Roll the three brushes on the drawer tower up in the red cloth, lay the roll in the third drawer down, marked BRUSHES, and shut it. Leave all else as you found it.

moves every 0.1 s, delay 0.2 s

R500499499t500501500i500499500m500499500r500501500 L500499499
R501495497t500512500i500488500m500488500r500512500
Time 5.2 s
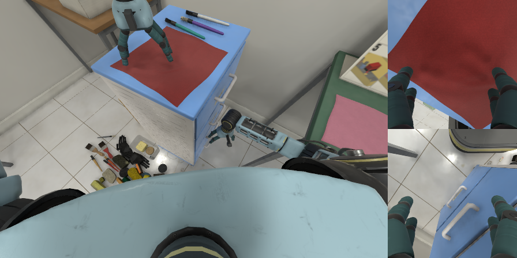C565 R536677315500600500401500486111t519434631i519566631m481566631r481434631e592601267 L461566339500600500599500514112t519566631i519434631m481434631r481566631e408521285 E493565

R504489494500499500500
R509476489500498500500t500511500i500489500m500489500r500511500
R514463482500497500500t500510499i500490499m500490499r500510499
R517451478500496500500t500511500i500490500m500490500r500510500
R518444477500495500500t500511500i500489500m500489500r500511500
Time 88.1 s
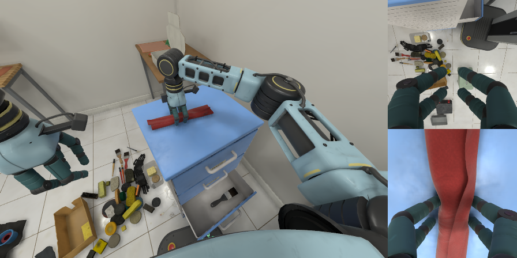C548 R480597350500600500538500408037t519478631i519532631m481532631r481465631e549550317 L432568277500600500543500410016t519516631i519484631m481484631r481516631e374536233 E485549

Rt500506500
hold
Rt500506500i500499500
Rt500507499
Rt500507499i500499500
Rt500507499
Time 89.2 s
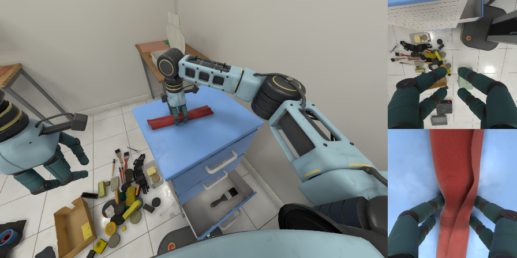C548 R480597350500600501538501408035t519484632i519535631m481534631r481465631e549550317 L432568277500600500543500410016t519516631i519484631m481484631r481516631e374536233 E485549

R501501499t500519492i500472492
R501499499r500515495
R501496499
R502492499
R502490499
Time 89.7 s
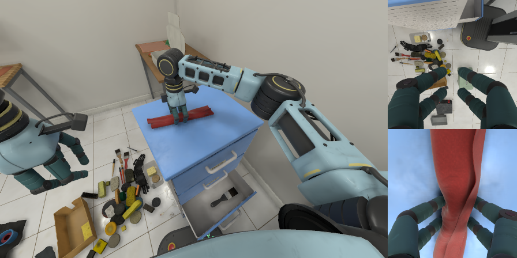C548 R480597350500600500538500408031t519484631i519532631m481528631r481478629e549550317 L432568277500600500543500410016t519516631i519484631m481484631r481516631e374536233 E485549

R502486499t499516494i500477494m500480494r500513496
R501480500t499511497i500488497m500489497r500506499
R500468500t500510498i500489498m500494499r500504500e497482497
R501460498t500512496i500488496m500492498r500506498
R501460498t500513495i500485495m500490497r500509497
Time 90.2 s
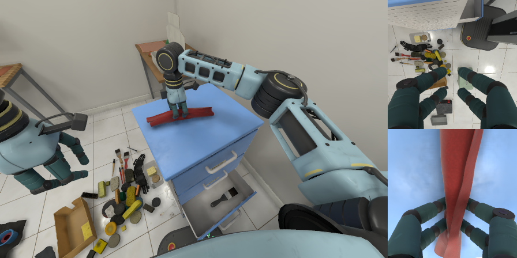C549 R480592350500600500538500408008t519493628i519518628m481513627r481487627e548548316 L432568277500600500543500410016t519516631i519484631m481484631r481516631e374536233 E485549

R501466498t500515494i500482494m500487496r500511496
R501477499t500515493i500481493m500486494r500512495
Rt500516493r500512495
R501494500t499516492i500480492m500485494r500513495
hold
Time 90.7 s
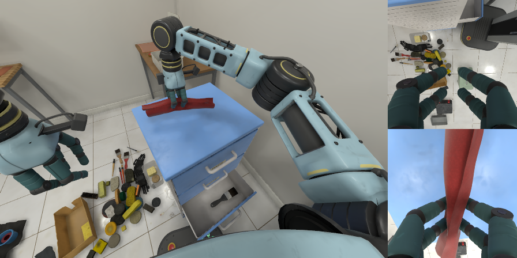C548 R480578350500600500538500408007t519495630i519518629m481513628r481488628e546540315 L432568277500600500543500410016t519516631i519484631m481484631r481516631e374536233 E485549

Rt499517492
Ri500479492m500484493
Rr500514494
hold
R502500498t500518490i500478491m500483492
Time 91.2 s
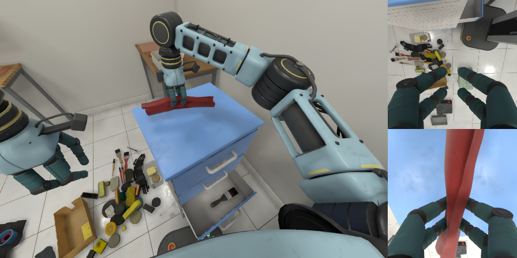C548 R480577350500600500538500408006t519495631i519518629m481513629r481488628e546540315 L432568277500600500543500410016t519516631i519484631m481484631r481516631e374536233 E485549

hold
hold
hold
hold
hold
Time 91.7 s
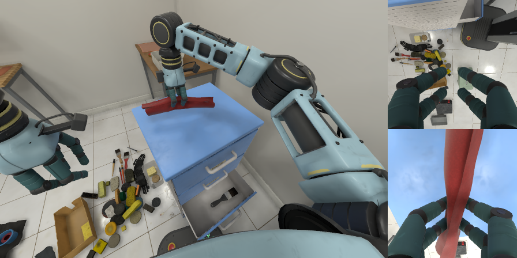C548 R480577350500600500538500408006t519495631i519518630m481513629r481489628e546540315 L432568277500600500543500410016t519516631i519484631m481484631r481516631e374536233 E485549

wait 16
R509499496
R518499492500499500500
R534499486500498500500
R547499480500497500500
R558499476500496500500
R564499473500495500500e566505489
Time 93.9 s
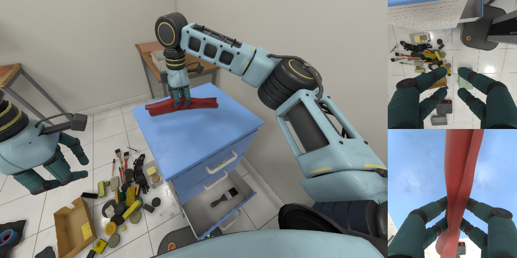C549 R485577348500600500539500408006t519495631i519518630m481513629r481489628e552541316 L432568277501600500543500410016t519516631i519484631m481484631r481516631e374536233 E485549

R566500472499495500500
R567500472499495500500
R567500472499495499500
R567499472499495499500
R567499471499495499500
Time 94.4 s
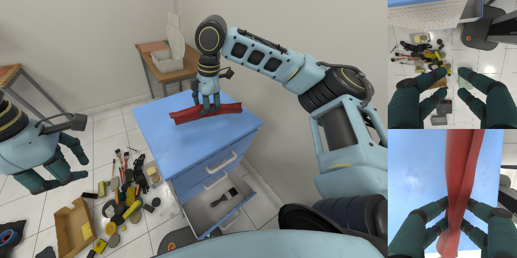C548 R509577338499600501545501411006t519495631i519518630m481513629r481489628e578543311 L432568277501600500543500410016t519516631i519484631m481484631r481516631e374536233 E485549

R567500471499495499500
R565503472499495499500
R563508472499496499500
R557519474499497499500
R552531475
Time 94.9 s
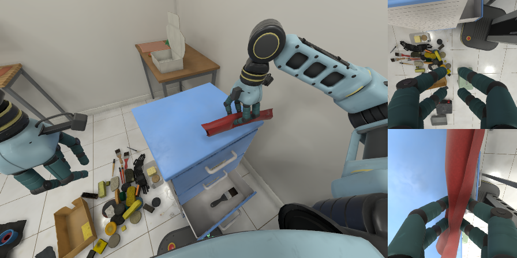C548 R536577327499600501551501414006t519495631i519518630m481513629r481489628e602547296 L432568277500600500543500410016t519516631i519484631m481484631r481516631e374536233 E485549

R547542476
R543548477
R538552478
R533555479e514503449
R523559481e509502462
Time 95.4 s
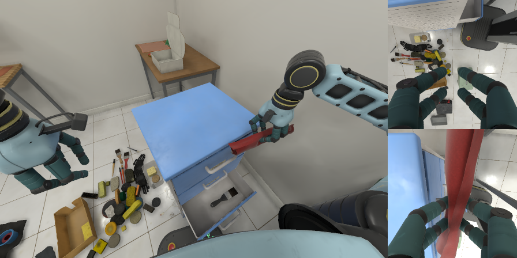C548 R557590317500600500553500415006t519495631i519518630m481513629r481489628e617551272 L432568278500600500543500410016t519516631i519484631m481484631r481516631e374536233 E485549

R512562484e505501476
R503565486e502501492
R497567487
R492567487
R487565486
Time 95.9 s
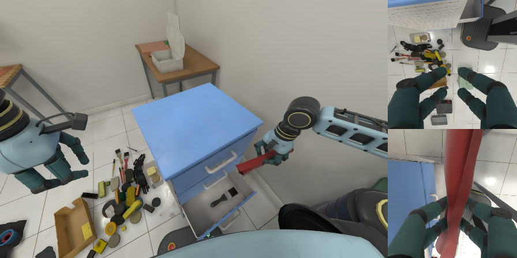C548 R566615310500600500553500415006t519495631i519518630m481513629r481489628e620552257 L432568278500600500543500410016t519516631i519484631m481484631r481516631e374536233 E485549

R480563485502500501500
R474561484
R469560483
R466559482502500501500
R465559482
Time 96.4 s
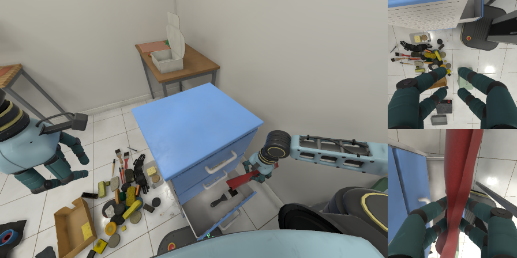C548 R561642305500600500553500415006t519495631i519518630m481513629r481489628e619555267 L432568278500600500543500410016t519516631i519484631m481484631r481516631e374536233 E485549

R465558482502500501500e472534543
R465558481502500502500e467537540
R466558482e464540534
R467558483502500502500e462543527
R469558484502500501500
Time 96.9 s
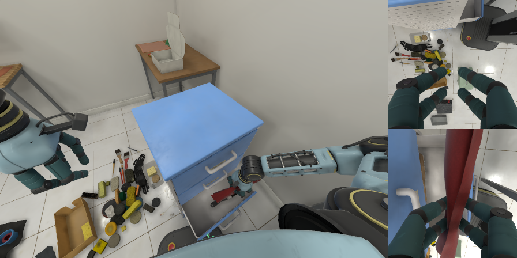C548 R547667298499600502553502415006t519495631i519518630m481513629r481489628e609568285 L432568278500600500543500410016t519516631i519484631m481484631r481516631e374536233 E485549

R474557488503500501500
R479557492503500502500
R485557497
R489557500503500502500
R491556502503500502500
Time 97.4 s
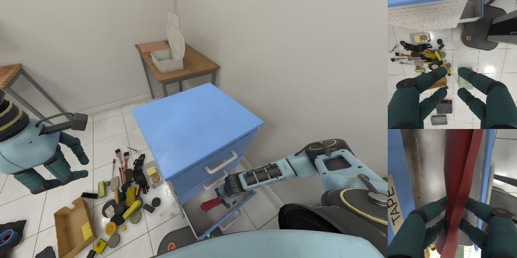C548 R535692293497600505553505415006t519495631i519518630m481513629r481489628e593586293 L432568278500600500543500410016t519516631i519484631m481484631r481516631e374536233 E485549

R491554504504500502500
R490548507505500503500
R489542511507500504500
R488534515509500506500
R487529520511500507500
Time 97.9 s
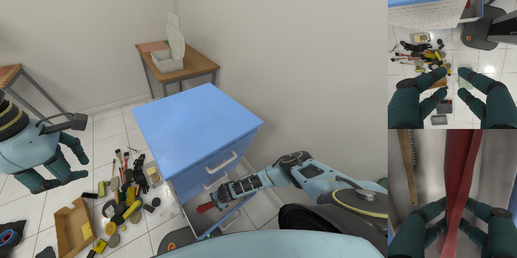C548 R530715294495599509553510416006t519495631i519518630m481513629r481489628e580600291 L432568278500600500543500410016t519516631i519484631m481484631r481516631e374536233 E485549

R487526522512500507500
R486524523513500507500
R486523523513500507500
R487521521512500507500
R490517517510500506500
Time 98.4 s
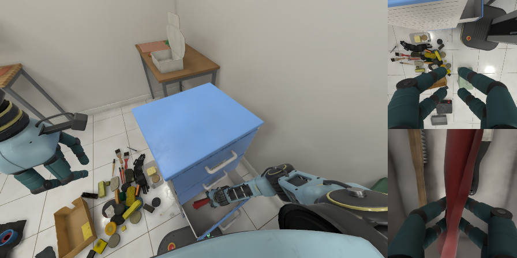C548 R525728302486596522551527418006t519495631i519518630m481513629r481489628e571609284 L432568278500600500543500410016t519516631i519484631m481484631r481516631e374536233 E485549

R494512511507500504500
R497507506
R500503503502500501500
hold
hold
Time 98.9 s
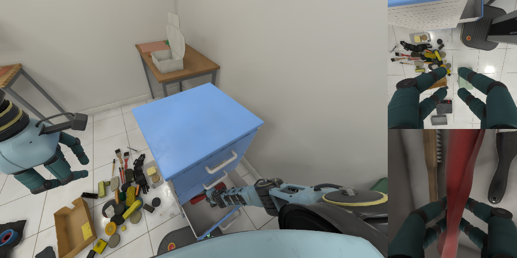C548 R520735309479592534549540423006t519496631i519518630m481513629r481488628e562616276 L432568278500600500543500410016t519516631i519484631m481484631r481516631e374536233 E485549

hold
R500499500
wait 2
L501500499
R500504500e500505499 L501505499e500504501
R501513500e500513499 L501513499e500512501
R501523499e497522498 L501522499e500521501
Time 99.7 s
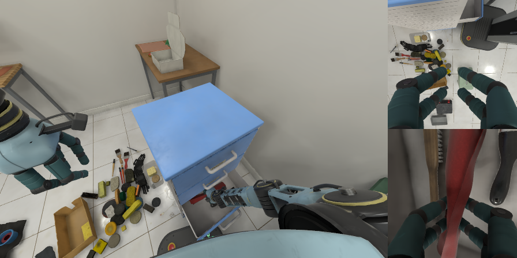C548 R520735309478591534549541423006t519496631i519518630m481513629r481488628e561616275 L432568278500600500543500410016t519516631i519484631m481484631r481516631e374536233 E485549

R500530499e492528497 L500529499e500527500
R500531500e492530496 L500531499e500529500
R500530500e494529497 L500530499e500529500
R501524500e504526502 L501524499e501526501
R500515499e510519505 L501515499e501519502
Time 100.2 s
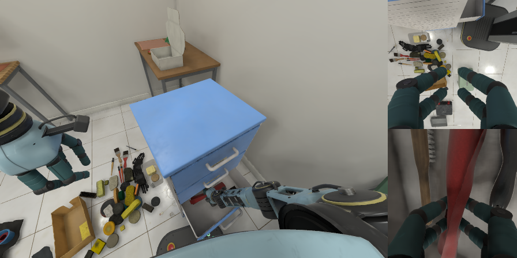C548 R520737309478591534549541423006t519496631i519518630m481513629r481488628e559617274 L432569278500600500543500410016t519516631i519484631m481484631r481516631e374536233 E485549

Re509510505
hold
hold
hold
hold
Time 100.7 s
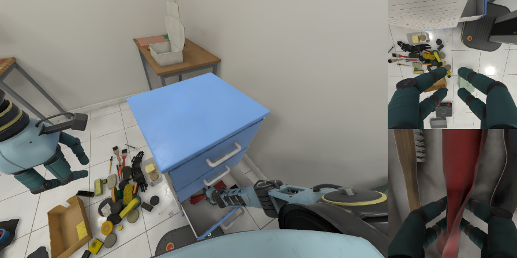C548 R520735309478591535549541423006t519496631i519518630m481513629r481489628e561616275 L432568278500600500543500410016t519516631i519484631m481484631r481516631e374536233 E485549

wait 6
Rt499516491i500479491m500484493r500513494
Rt499504496i500488496m500493497r500504498
Rt500487500i500503500m500508501r500490502
Rt500476500i500512501m500516502r500482503
Rt500477500i500514501m500519502r500480503
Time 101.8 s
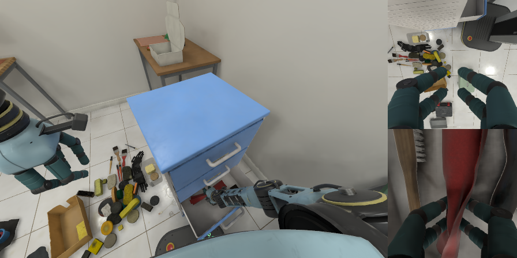C548 R520735310478591535549541423006t519495631i519518630m481513629r481489628e561616275 L432568278500600500543500410016t519516631i519484631m481484631r481516631e374536233 E485549

Rt500483500m500513502r500487502
Rt500493500i500505501
Rt500498500
hold
R501496498
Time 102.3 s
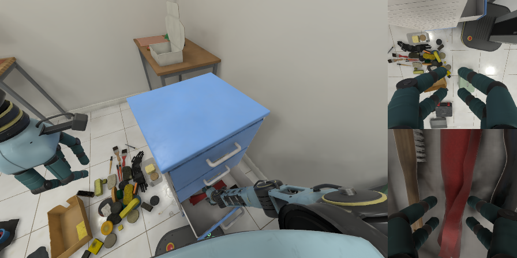C548 R520735310478591535549541423044t519470631i519530631m481530631r481470631e561616275 L432568278500600500543500410016t519516631i519484631m481484631r481516631e374536233 E485549

R502491496
R504484494
R505478491
R507473489498500499500
R510468486495500497500
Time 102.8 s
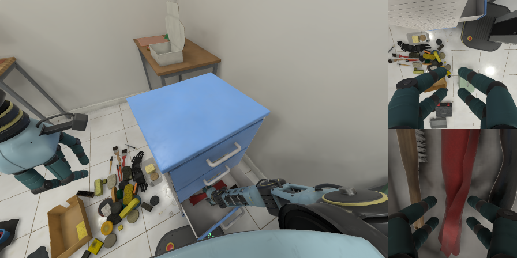C548 R521733309478591535549541423044t519470631i519530631m481530631r481470631e565615276 L432568278500600500543500410016t519516631i519484631m481484631r481516631e374536233 E485549

R513462481490500494500
R515458476485500491500
R516455473482500490500
R516452473482500490500
R514447477486500492500
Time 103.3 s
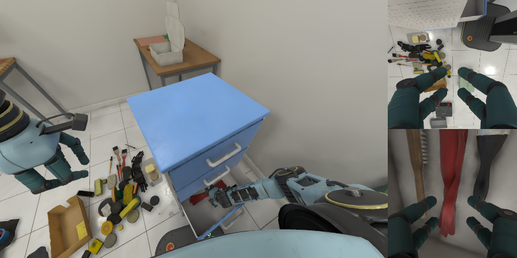C548 R525720303483595527550532420044t519470631i519530631m481530631r481470631e579606284 L432568278500600500543500410016t519516631i519484631m481484631r481516631e374536233 E485549

R510441483490500494500
R507437488
R505437492
R503445494
R502458496
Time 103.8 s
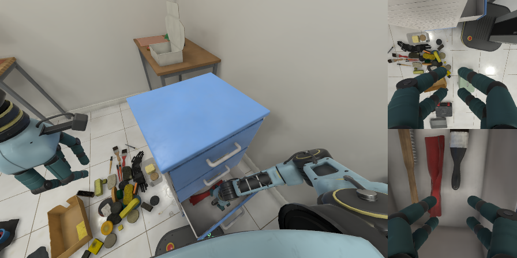C548 R530698294494599510552512416044t519470631i519530631m481530631r481470631e591592291 L432568278500600500543500410016t519516631i519484631m481484631r481516631e374536233 E485549

R501475498
hold
R500496500
hold
hold
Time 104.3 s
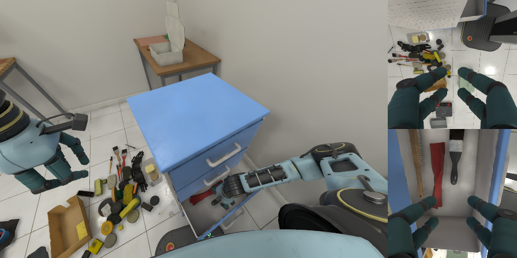C548 R531682292494599509553511416044t519470631i519530631m481530631r481470631e598584290 L432568278500600500543500410016t519516631i519484631m481484631r481516631e374536233 E485549

hold
hold
hold
R499500500
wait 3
R504500492503500498500t500502500i500497500m500497500r500503500
R510501482507501495500t500505500i500494500m500494500r500505500
R518503467513502491500r500505500
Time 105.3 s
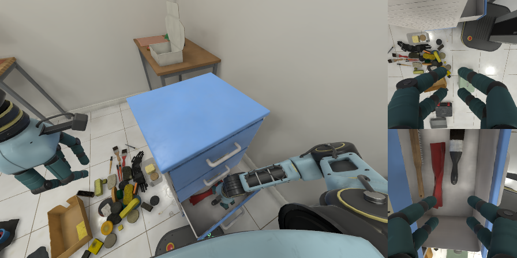C548 R531682292494599509553511416044t519470631i519530631m481530631r481470631e597584290 L432568278500600500543500410016t519516631i519484631m481484631r481516631e374536233 E485549

R525504455517504488500t500505500i500494500m500494500r500506500
R529504447521505486500t500505500i500494500m500494500r500506500
R530505445522505485500t500505500i500494500m500494500r500506500e485536479
R528511448519504487500t500505500i500494500m500494500r500506500
R525518454515503490500t500505500i500494500m500494500r500506500
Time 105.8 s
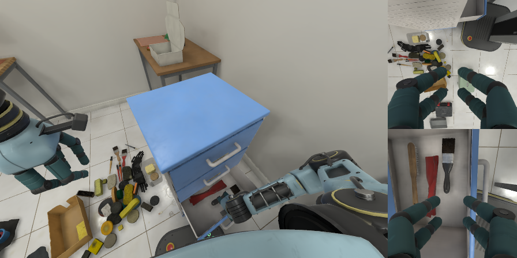C548 R539683280507596525552518416031t519476631i519523631m481524631r481476631e597590285 L432568278500600500543500410016t519516631i519484631m481484631r481516631e374536233 E485549

R521527462t500505500i500494500m500494500r500506500
R517534470t500505500i500494500m500494500r500506500
R512540480t500505500i500494500m500494500r500506500
R507543488t500505500i500494500m500494500r500506500
R503544495t500505500i500494500m500494500r500506500
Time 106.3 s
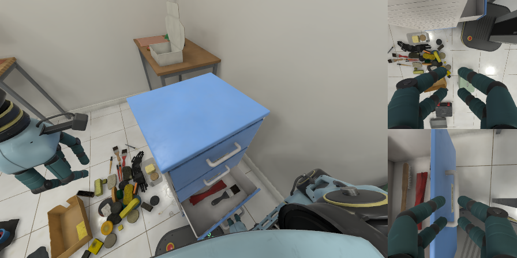C548 R549691263520588543551528419015t519483631i519515631m481515631r481485631e591603277 L432568278500600500543500410016t519516631i519484631m481484631r481516631e374536233 E485549

R501542499t500505500i500494500m500494500r500506500
R498537503t500505500i500494500m500494500r500506500
R495531507t500505500r500505500
R491521513t500505500
R487513520t500503498i500494497m500493497r500506497
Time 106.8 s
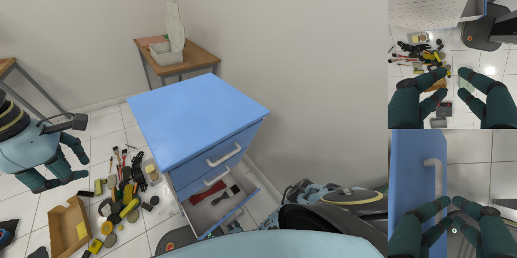C548 R551709260521588543551528419000t519491631i519507631m481507632r481492632e584610272 L432568278500600500543500410016t519516631i519484631m481484631r481516631e374536233 E485549

R481508530t500505497i500492496m500490495r500506497
R477504537t500504498i500493497m500490496r500505498
R475502541
R473501545m500491496r500503498
R472501546m500491496e482499519
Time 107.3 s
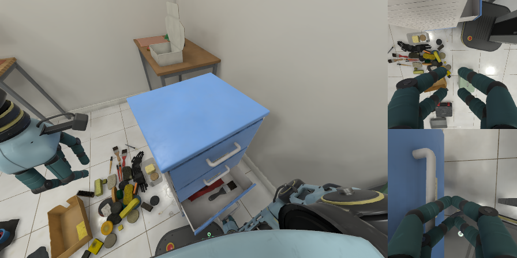C548 R545714268520588543551528419000t519493631i519505631m481508632r481497630e579612274 L432568278500600500543500410016t519516631i519484631m481484631r481516631e374536234 E485549

R472500546t500503499e480498519
R472500545m500492496
R473500544i500494497r500503498
R476500539r500502498
R480499533m500493497
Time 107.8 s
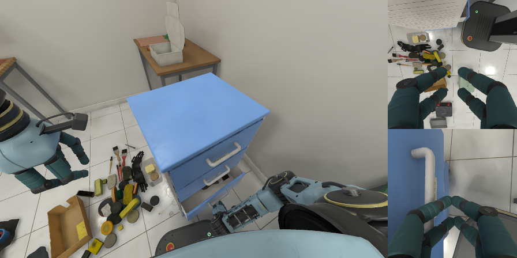C548 R534715285520588543551528419000t519493631i519505632m481508632r481497630e573611280 L432568278500600500543500410016t519516631i519484631m481484631r481516631e374536234 E485549

R484499526r500502499
R488499520i500495497r500502499
R491499515t500502498m500494497
R494499511r500501499
R495500509i500495498
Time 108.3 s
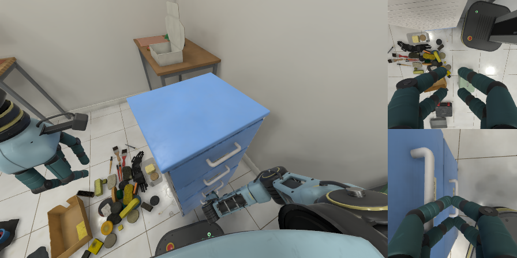C548 R527715298520588543551528419000t519493631i519505631m481508632r481496630e567611284 L432568278500600500543500410016t519516631i519484631m481484631r481516631e374536233 E485549

Rr500496501
Ri500496498m500491496
Rr500492503
hold
Rr500491503
R498499504t500501500i500498499m500493497r500488504
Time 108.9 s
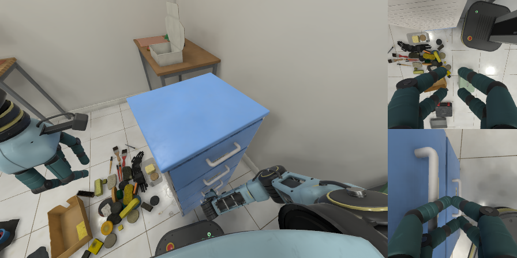C548 R525714300520588543552528419000t519492630i519505631m481514633r481505625e566610285 L432568278500600500543500410016t519516631i519484631m481484631r481516631e374536234 E485549

R500496501t500493501i500507500m500502499r500479505
R502492497t500485501i500517501m500512500r500470506
R506487491t500483501i500519501m500515500r500468506
R510483486t500488500i500515500r500469505
R513480482t500495500i500507500m500506499r500474504
R514479479m500501499
R514479478t500501500m500498499r500498501
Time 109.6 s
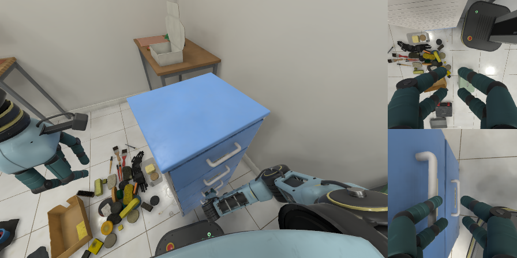C548 R527711297520588543552528419029t519476631i519522632m481525633r481481629e569609285 L432568278500600500543500410016t519516631i519484631m481484631r481516631e374536233 E485549

R512481481r500506500
R510485485r500508500
R506490490m500498500r500507500
R504495494
Ri500499500
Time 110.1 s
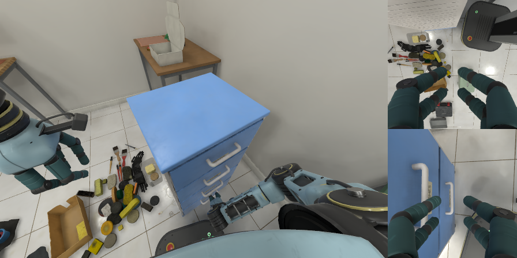C548 R532703289520588543551528419031t519476631i519524631m481526632r481472631e577606285 L432568278500600500543500410016t519516631i519484631m481484631r481516631e374536233 E485549

R501499499
Rr500501500
Rt500501500m500499500r500501500
hold
Rr500501500
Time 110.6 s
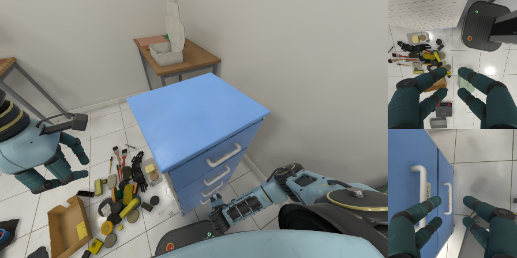C548 R533702288521588543551527419031t519476631i519523631m481524632r481476631e578606284 L432568278500600500543500410016t519516631i519484631m481484631r481516631e374536233 E485549

hold
hold
hold
hold
hold
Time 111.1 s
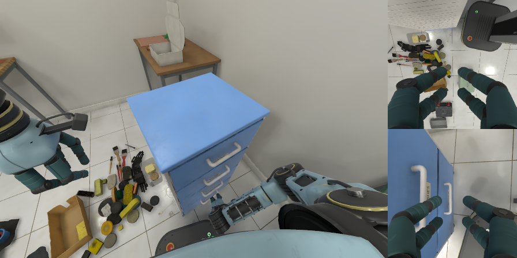C548 R533702288521588543551527419030t519477631i519523631m481523632r481477631e578606284 L432568278500600500543500410016t519516631i519484631m481484631r481516631e374536233 E485549

done
